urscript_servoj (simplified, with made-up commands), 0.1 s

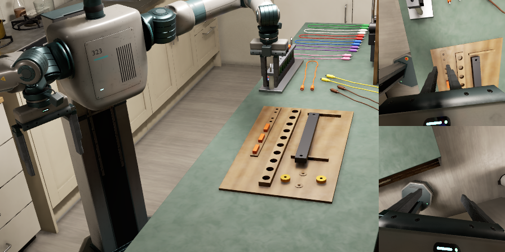R joints 125 70 -107 121 108 -97 51, 457 -392 268, 0 0 -100, 0 -100 0, 128. L joints 78 96 -76 131 -88 91 -25, 352 501 135, -1 0 -100, 87 50 0, 29. Torso joints 706. Base. Camera 1668 -799 960, -73 50 -47, 61 78 -11
right: servoj([2.1766, 1.2205, -1.8676, 2.1184, 1.8870, -1.7009, 0.8883])
right: rq_move(0)
left: servoj([1.3600, 1.6764, -1.3320, 2.2943, -1.5351, 1.5830, -0.4279])
left: rq_move(198)
set_torso([0.706])
set_base([0.000, 0.000, 0.0000])

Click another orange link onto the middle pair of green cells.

right: servoj([2.1769, 1.2215, -1.8673, 2.1186, 1.8874, -1.7007, 0.8878])
left: servoj([1.3399, 1.4780, -1.3211, 2.3084, -1.5788, 1.6001, -0.2060])
set_base([0.000, 0.000, -0.0005])
